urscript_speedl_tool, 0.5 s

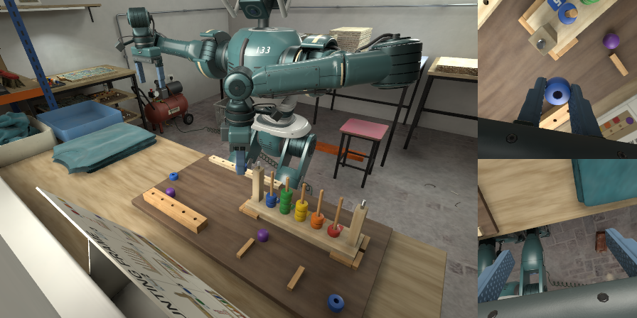R -330 249 968, 0 100 0, -79 0 61, 110. L -4 357 547, -1 100 0, -4 0 -100, 28. Base. Camera 530, -1 52 85, 100 3 0

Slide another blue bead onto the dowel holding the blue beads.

speedl(in_tool([0.000, 0.000, 0.000, 0.00, 0.00, 0.00]), a=5) # right
rq_move(0) # right
speedl(in_tool([0.139, -0.008, -0.025, 0.00, 0.00, 0.61]), a=5) # left
rq_move(201) # left
set_base([0.000, 0.000, 0.000])
